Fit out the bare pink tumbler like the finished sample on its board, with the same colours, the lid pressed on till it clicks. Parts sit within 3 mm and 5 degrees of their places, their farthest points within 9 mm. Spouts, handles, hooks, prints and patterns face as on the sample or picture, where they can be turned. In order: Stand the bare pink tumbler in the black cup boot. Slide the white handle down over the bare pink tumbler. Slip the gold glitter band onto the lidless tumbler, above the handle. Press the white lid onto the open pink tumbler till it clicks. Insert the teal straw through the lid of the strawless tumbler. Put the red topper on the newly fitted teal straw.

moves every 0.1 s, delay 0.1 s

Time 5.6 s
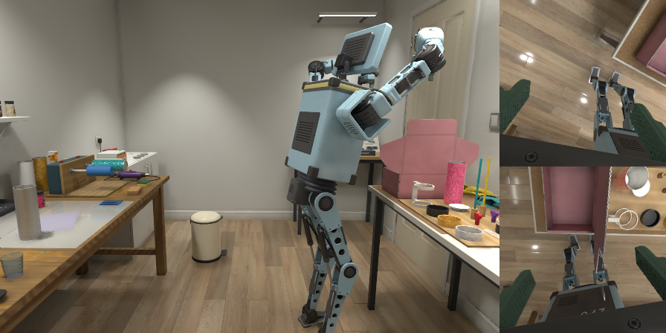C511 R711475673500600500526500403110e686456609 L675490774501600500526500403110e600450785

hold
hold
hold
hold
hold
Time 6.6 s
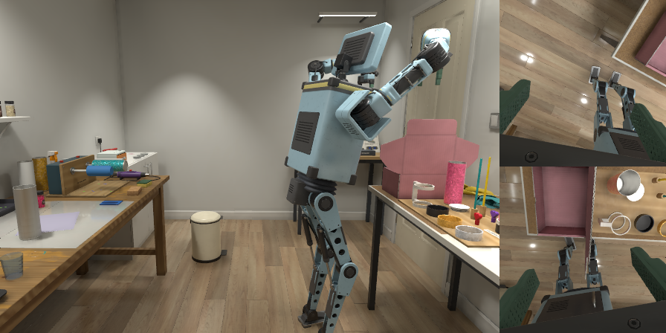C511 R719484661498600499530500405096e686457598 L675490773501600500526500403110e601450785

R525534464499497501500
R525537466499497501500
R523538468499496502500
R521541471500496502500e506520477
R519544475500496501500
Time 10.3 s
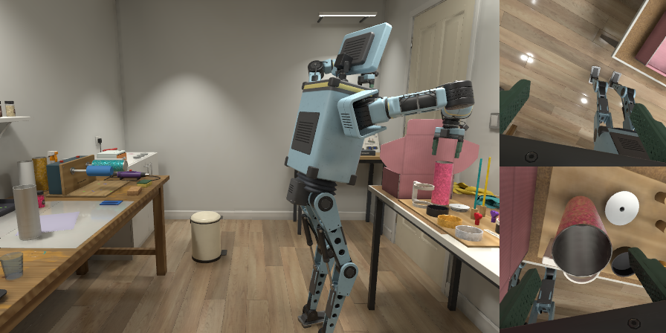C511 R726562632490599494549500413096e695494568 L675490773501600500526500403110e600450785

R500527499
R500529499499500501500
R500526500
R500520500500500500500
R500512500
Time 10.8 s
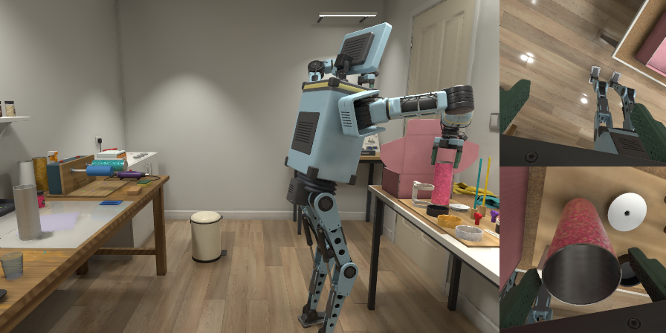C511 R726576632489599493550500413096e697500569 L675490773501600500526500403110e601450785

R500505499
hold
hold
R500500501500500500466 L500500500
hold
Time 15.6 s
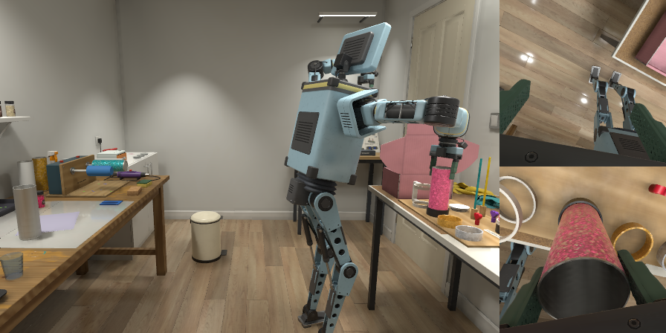C511 R701578591490599494549500413075e662509533 L675490774501600500526500403110e601449785

R500503498
R499500498500500501514
R499499498
hold
hold
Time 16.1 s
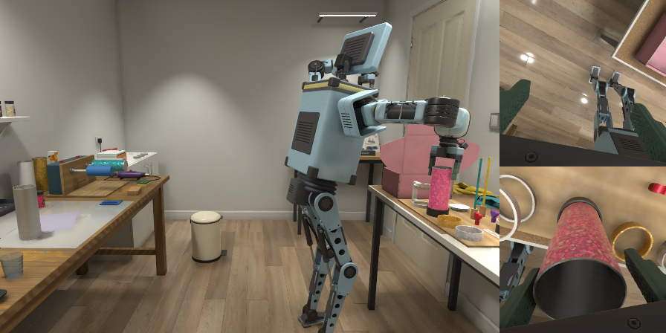C511 R701578591489599494549500413089e661509533 L675490773501600500526500403110e600449785

R500498501
R500488500
R500475501
R500467509501496499503
R501466519502491498506e510485506
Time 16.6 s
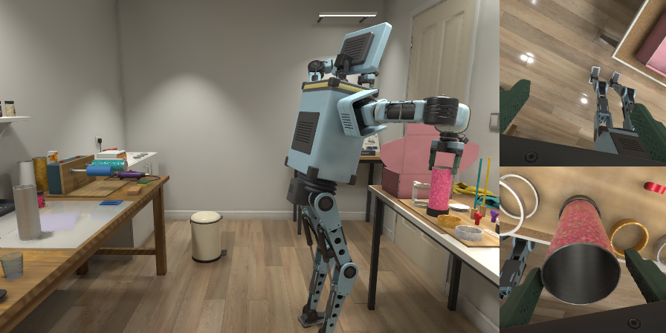C511 R701569592490599494551500414089e661508533 L675490773501600500526500403110e600449785

R502477533502487498500
R502490544502486498505
R501504549502486498500
R501514548502486498500
R501528538503486498500
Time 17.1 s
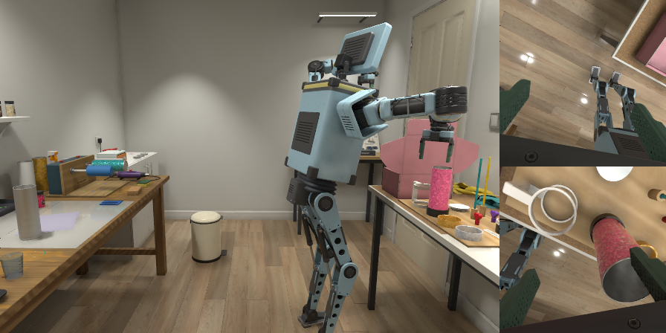C511 R702565615495600495571500430100e678499545 L675490774501600500526500403110e600449785

R501539527503487498500e523505521
R501547517503487497500e518511517
R501548510503487497500e513515512
R500540504502489498500
R501529501501493499500
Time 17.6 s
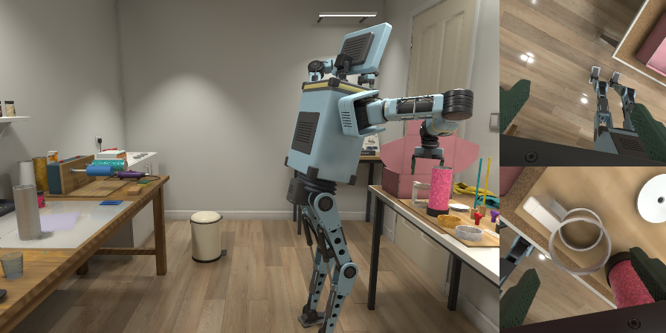C511 R702587624499600499586500449100e687504553 L675490773501600500526500403110e600450785

R500516499501497499500
hold
hold
hold
R500504503
R499509504
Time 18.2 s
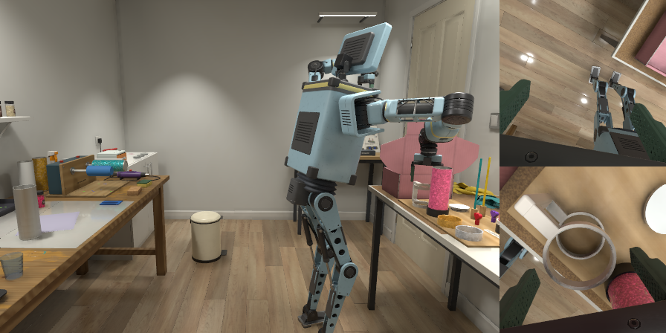C511 R702592624500600500587500451100e688506554 L675490773501600500526500403110e600450785

R499510503
R500509501
R500506500
R500503500
hold
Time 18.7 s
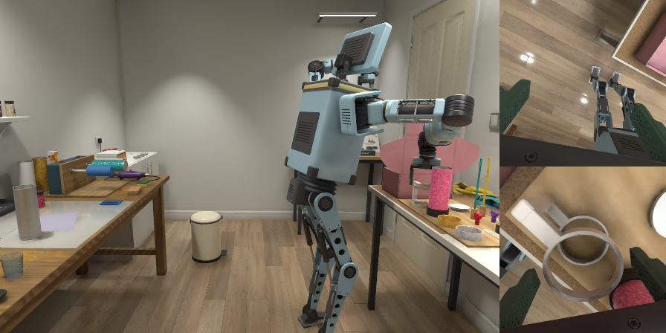C511 R702596625500600500587500451100e689508555 L675490773501600500526500403110e600450785

hold
R500500500500500500472
hold
hold
hold
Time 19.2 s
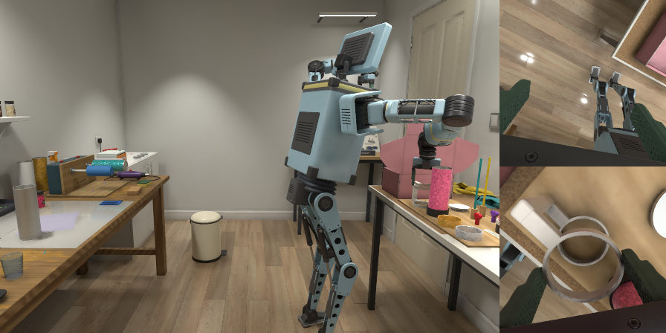C511 R702596625500600500587500451083e689508555 L675490773501600500526500403110e600450785

hold
hold
R500490500500504500500
R500479500500508500500
R500471500500513500500
R499468499500517501500
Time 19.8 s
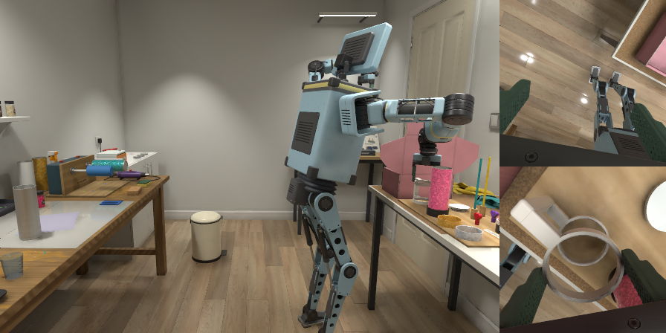C511 R702588625500600500581500441083e687506553 L675490773501600500526500403110e600450785

R500466499500519500500e493485494
R501465499500519500500
R500466499500518500500
R500466498500519500500
R500466497500519501500
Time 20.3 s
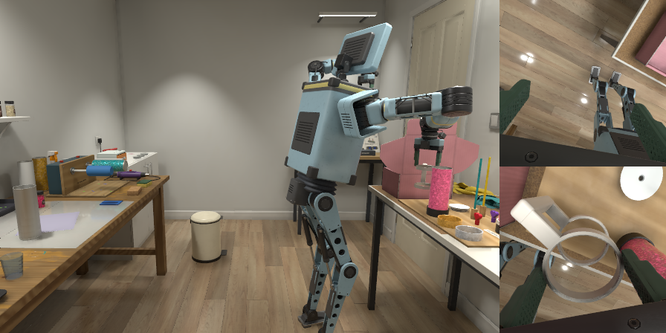C511 R702570624500600500556500417083e683499550 L675490773501600500526500403110e600450785

R500466496500519501500
R500466495500519500500e491487495
R500466494500519500500e490487494
R500467493500519500500e490489494
R500467491500519500500
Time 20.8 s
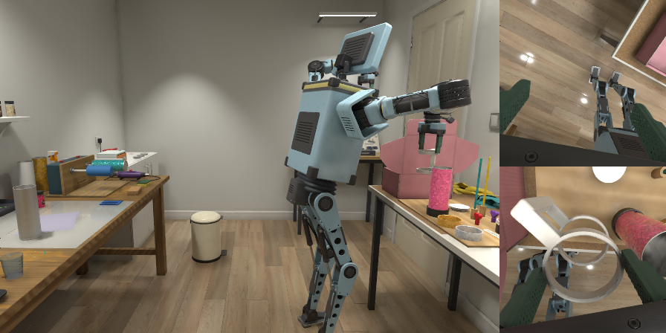C511 R702551621500600500523500403083e678493547 L675490773501600500526500403110e600450785

R500469488500519500500
R500471484500519500500
R501476478500518500500
R500482473499518501500
R500491469499519501500
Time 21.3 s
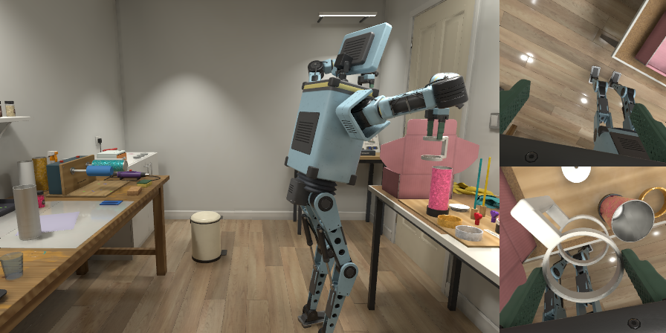C511 R702537611500600500487500401083e670493540 L675490773501600500526500403110e601450785

R500499467500519500500
R500503467500519500500
R500504468499518500500
R501505474499515500500
R501506481500511500500
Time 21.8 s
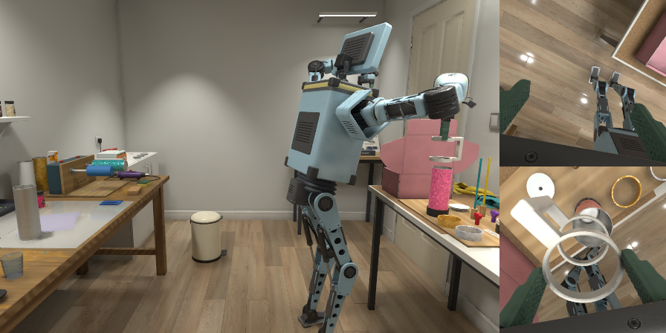C511 R702538594499600500455500411083e659502532 L675490773501600500526500403110e600450785

R500504490500506500500
hold
hold
hold
R500506500
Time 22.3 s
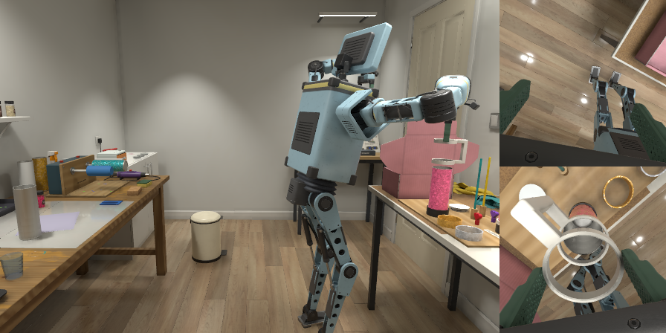C511 R702539591499600500450500413083e657504531 L675490774501600500526500403110e600450785

R500512500
R500516500
R499518500
R499524500
R500531500
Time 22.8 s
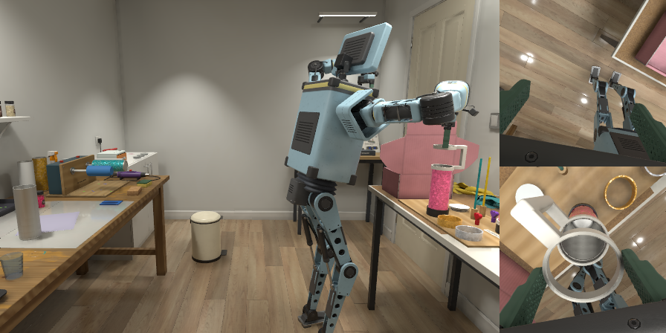C511 R702547591500600500450500413083e656507530 L675490774501600500526500403110e600449785

R500535500500500500500
R500533499
R500522499
hold
hold
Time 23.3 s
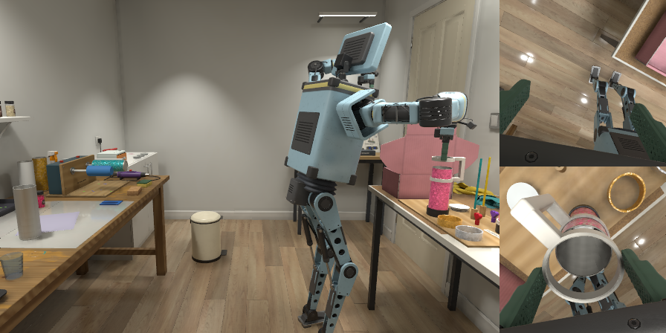C511 R702558592500600500451500413083e655509530 L675490774501600500526500403110e601450785

hold
R500510499
R501517498501500501500
R501520498
R500519498502500501500
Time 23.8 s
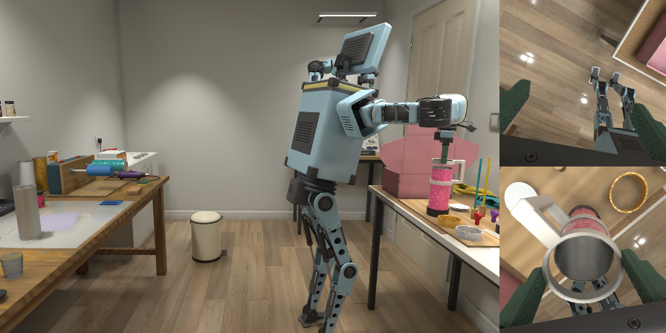C511 R702562591499600501451501413083e654510530 L675490774501600500526500403110e601450785

R500517499
R500516499
R500519499
R500524499
R500532499
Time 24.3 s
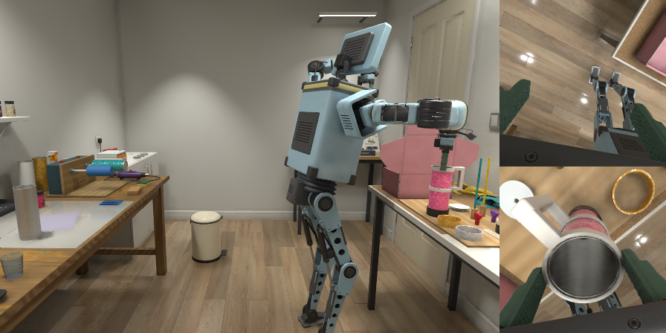C511 R702570591499600502451501413083e654511529 L675490774501600500526500403110e601450785

R500539499
R500539499
R499534499
R500528498
R500522498499500500500
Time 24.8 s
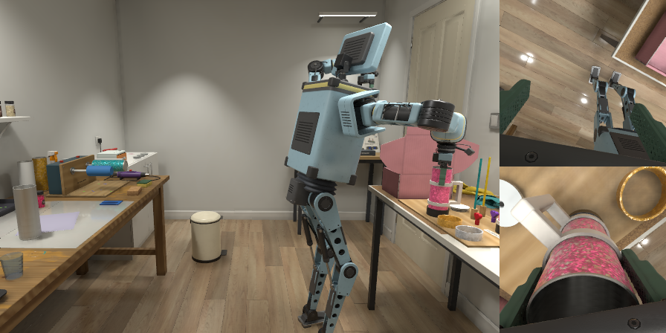C511 R702586591499600503451502413083e656512530 L675490774501600500526500403110e601450785

R500514499
R500508499
hold
hold
R500503498
R500500498500500500514
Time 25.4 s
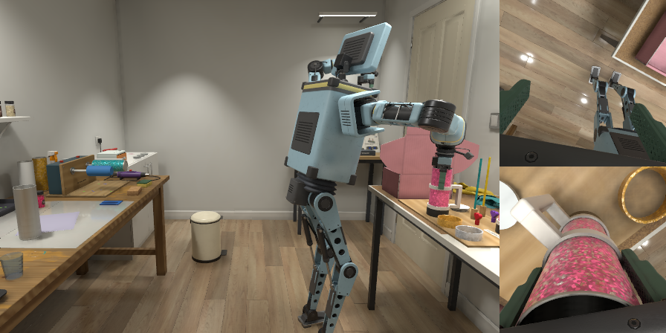C511 R702588591499600502451501413083e657513531 L675490774501600500526500403110e601450785

R500499499
hold
hold
R500497500
R500486500
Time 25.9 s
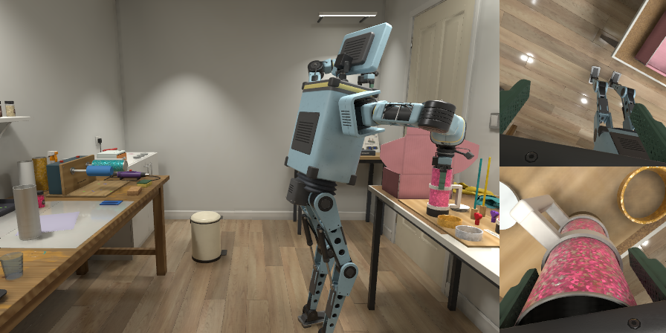C511 R702587591499600502451501413097e656513530 L675490773501600500526500403110e600450785

R500472500
R500459500500500501500
R502452498501501502500
R509459490502500503500
R518471478502500504503
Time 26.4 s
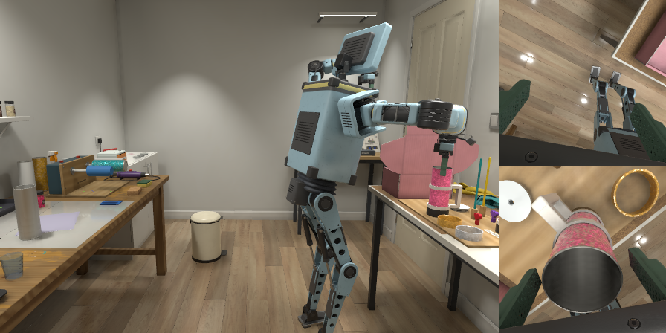C511 R703568590498600503451501413097e653511529 L675490774501600500526500403110e600450785

R524487466502500504500
R522503459502501504500
R504519460502501504500
R485529464501500504500
R473536472501500504500e469514493
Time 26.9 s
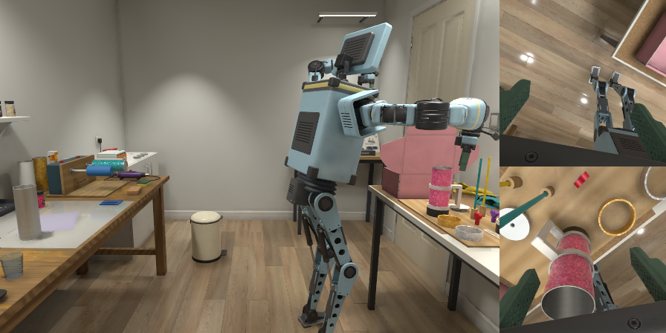C511 R710568571490599507450501413100e647513527 L675490773501600500526500403110e600450785

R470541479502500504500e471513495
R476546486502500503500e480510496 Le501500500
R483549490502500503500e492503500
R489552494502501504500
R494551497501501504500
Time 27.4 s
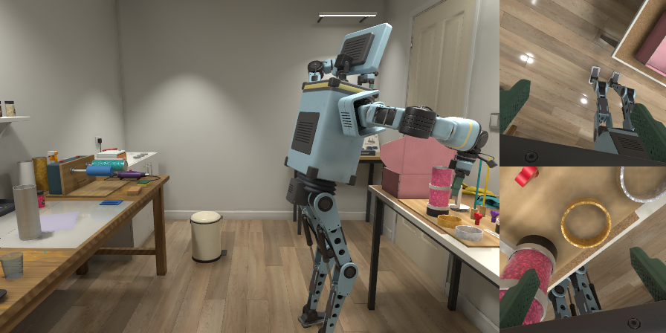C511 R698592562483598510450501413100e640517526 L675490773501600500526500403110e600450785

R498542499501500503500
R500531500501500502500
R500517500
hold
hold
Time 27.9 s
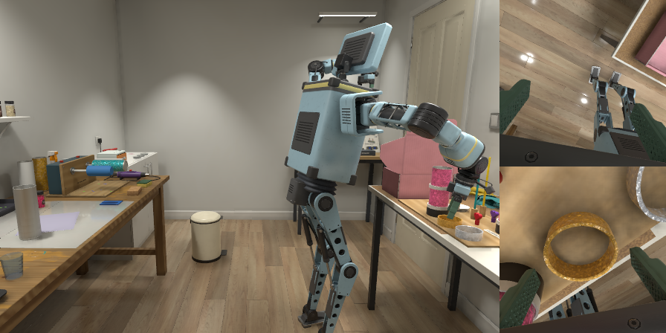C511 R697609562479597512450500414100e648516527 L675490773501600500526500403110e600450785

hold
R501508500
R501516499
R501519499
R501517500
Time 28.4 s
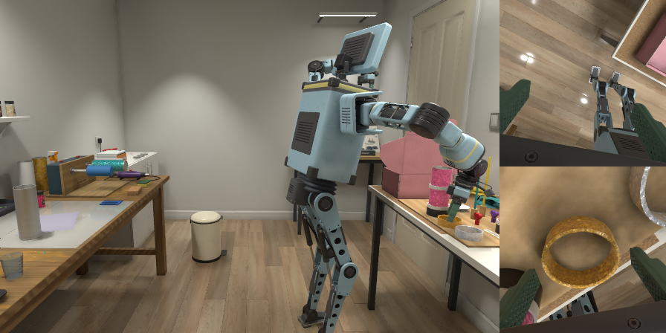C511 R697614562479597512450500414100e651516529 L675490773501600500526500403110e601450785

R500511500
R500504500
R500501500
hold
hold
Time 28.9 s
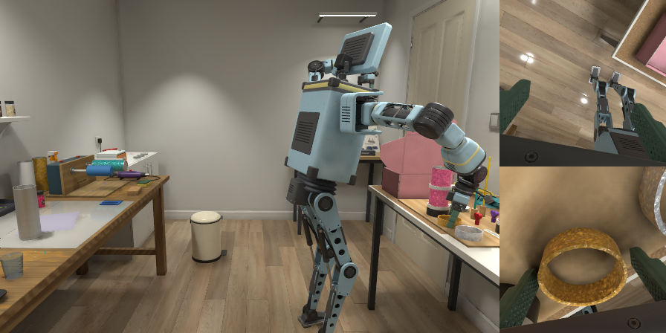C511 R697618562479597512450500414100e653516529 L675490773501600500526500403110e600450785

R500500500500500500472
hold
hold
hold
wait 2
R500487500500499500500
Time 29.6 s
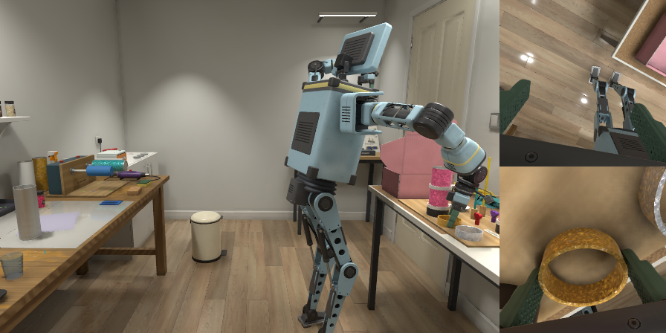C511 R697618562479597512450500414083e653516529 L675490773501600500526500403110e601450785

R500472500500498500500
R500459501500497500500
R500452502500495500500
R500447503500495500500
R500447503500495501500
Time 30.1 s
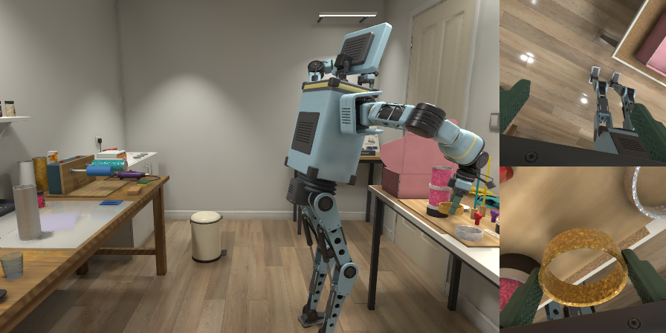C511 R697599562479597511455500411083e642516526 L675490773501600500526500403110e601450785

R501447505500495501500
R501448507500495501500
R501449510500495501500
R503451515500494501500
R504456524500494501500
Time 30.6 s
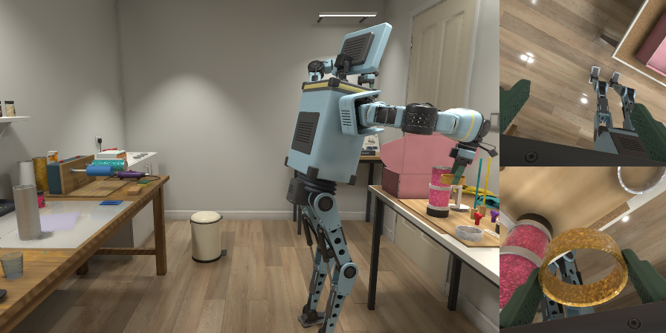C511 R698570566478597509463500407083e641514526 L675490773501600500526500403110e601450785

R506464533500495500500
R507481542500495500500
R508497545501496501500
R506505539501496501500
R504507529
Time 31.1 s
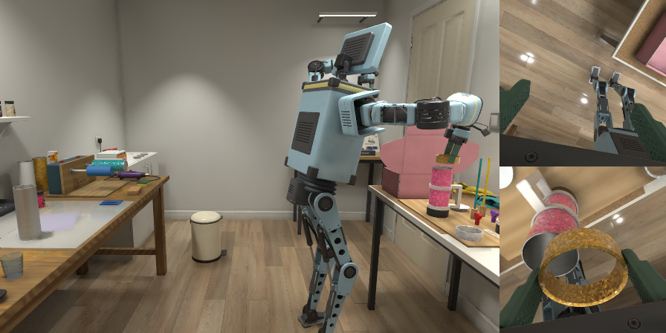C511 R701559586476597506472499404083e657510531 L675490774501600500526500403110e601450785

R502505515
hold
R500500500
hold
R500501500500499500500
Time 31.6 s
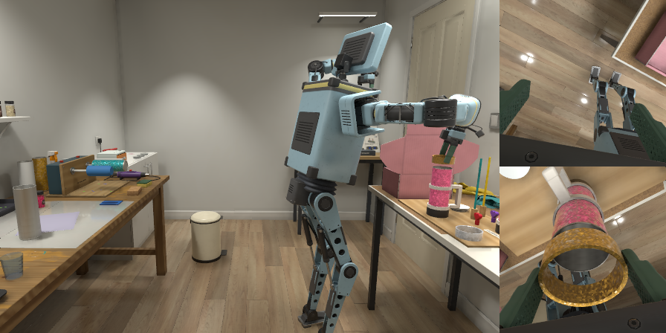C511 R701560591476597507473500404083e660509532 L675490773501600500526500403110e600450785

R501507500
R501513500500500500500
R500515499
R500515499
R500519500
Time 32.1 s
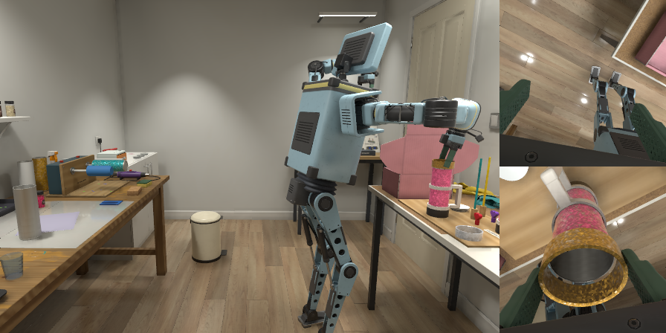C511 R702566591476597507474500404083e660510532 L675490773501600500526500403110e601450785

R500524500
R500529500
R500532499e503501501
R500531499
R500526499500500499500
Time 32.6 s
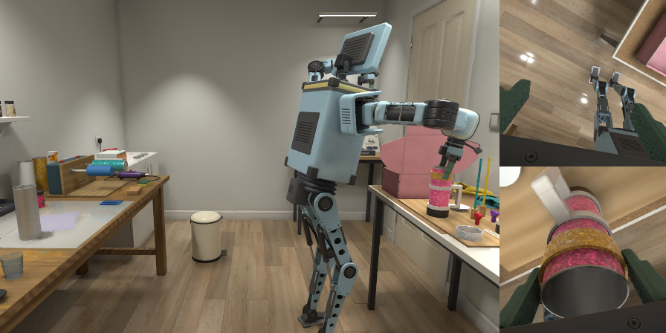C511 R702580591476597507474500404083e662512533 L675490774501600500526500403110e601450785

R500522499
R500518499
R500512499
hold
hold
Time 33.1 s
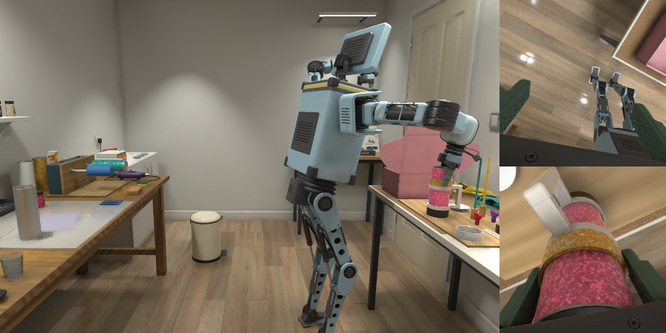C511 R702585592476597507474500403083e663512533 L675490774501600500526500403110e601450785

hold
R500504499
R500500499499501500513
R500499499
hold
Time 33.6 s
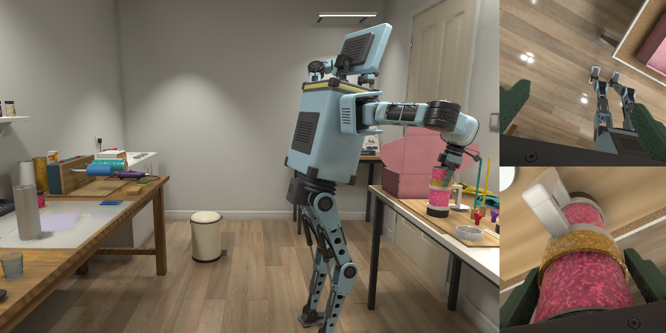C511 R702585591476597506474500404096e663513533 L675490773501600500526500403110e601450785

hold
R500497500
R500486500
R500472500
R500458501500499499500
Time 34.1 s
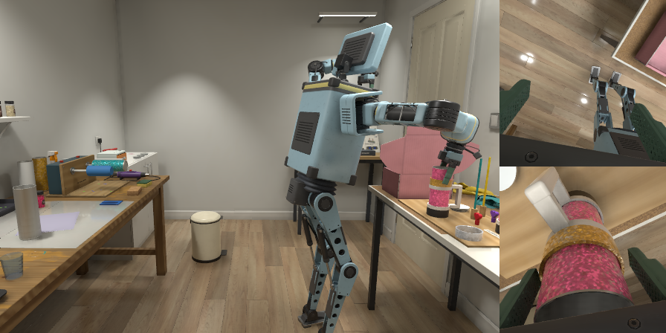C511 R702578591476597506473500404096e661512533 L675490773501600500526500403110e600450785

R502452502500498498500
R515458508500497497500
R529472515499495496500
R540492521499494496500e535488521
R545510523499495496500e537491525
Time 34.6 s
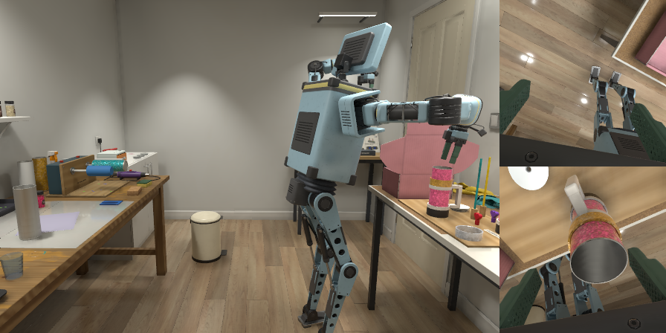C511 R712561597482598504480500402096e669507538 L675490773501600500526500403110e601450785

R543524522499495495500e534497526
R538533520500495495500
R531542515500495495500
R524550511499495495500
R518553508499495494500
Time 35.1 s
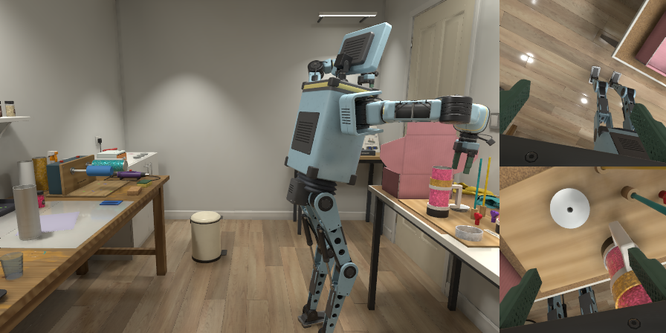C511 R731580607490599502490500401096e685509550 L675490773501600500526500403110e601449785

R513554506499495494500e511516512
R508555503499495494500e509517511
R505553501500495495500e507519510
R503545500500496496500
R501534499500497497500
